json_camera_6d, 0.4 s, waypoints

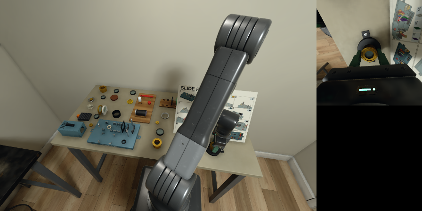R 309 223 785, 0 71 71, 27 -68 68, 47. Base. Camera 751, 0 -71 -70
{"arm": {"position": [0.309, 0.223, 0.785], "rotation": [-0.961, -0.194, 0.195, 0.275, -0.678, 0.681], "gripper": 0.047}, "base": [0.000, 0.000, 0.000]}

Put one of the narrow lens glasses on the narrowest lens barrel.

{"arm": {"position": [0.309, 0.223, 0.784], "rotation": [-0.955, -0.210, 0.210, 0.297, -0.673, 0.678], "gripper": 0.061}, "base": [0.000, 0.000, 0.000]}
